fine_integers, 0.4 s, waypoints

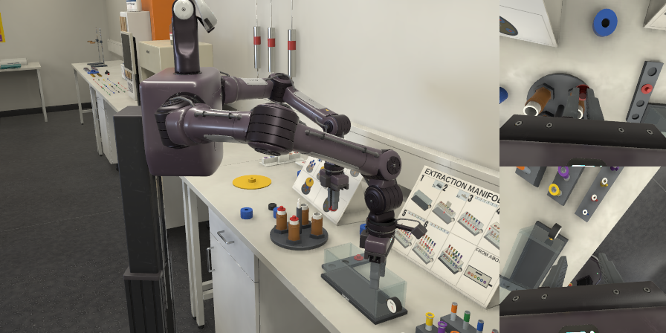R 556 -306 170, 0 0 -100, -37 -93 0, 53. L 491 239 125, 1 0 -100, 50 -87 0, 11. Base. Camera 356 -1365 810, -9 94 -32, 100 9 -2
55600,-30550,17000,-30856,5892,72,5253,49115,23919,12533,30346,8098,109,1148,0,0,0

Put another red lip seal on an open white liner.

55579,-30513,17026,-30850,5889,71,5253,41106,28711,14202,30371,8100,20,7,-17,11,1
